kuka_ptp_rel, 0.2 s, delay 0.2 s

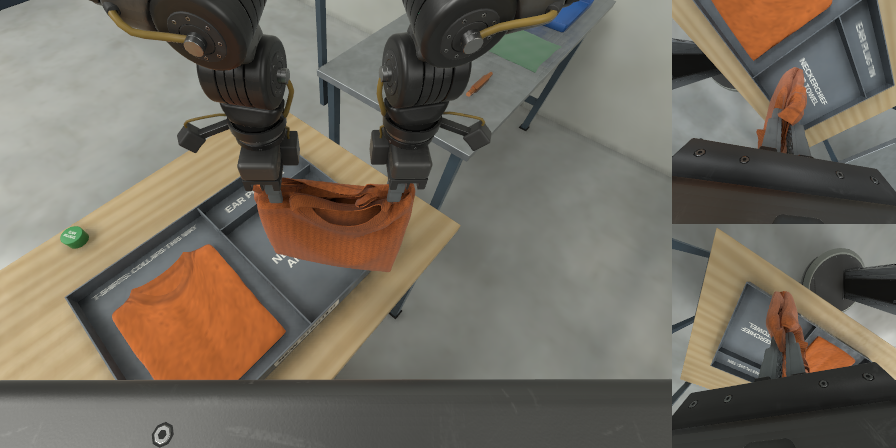R joints 111 14 -106 117 -71 14 101, 441 -92 381, 0 0 -100, -100 -2 0, 7. L joints 113 14 -108 117 -69 14 103, 441 94 381, 0 0 -100, 100 0 0, 8. Torso joints 916. Base. Head 0 58. Camera 120 0 797, 53 0 -85, 0 -100 0

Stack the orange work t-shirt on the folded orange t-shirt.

R: PTP_REL {A1 -0.01, A2 0.04, A3 -0.01, A4 -0.01, A5 0.01, A6 -0.01, A7 -0.05}
R: GRIP(5.7)
L: PTP_REL {A1 -0.01, A2 -0.04, A3 -0.01, A4 -0.06, A5 0.00, A6 0.02, A7 -0.02}
L: GRIP(5.3)
SET_base({forward 0.0, left 0.0, turn_left 7.22})
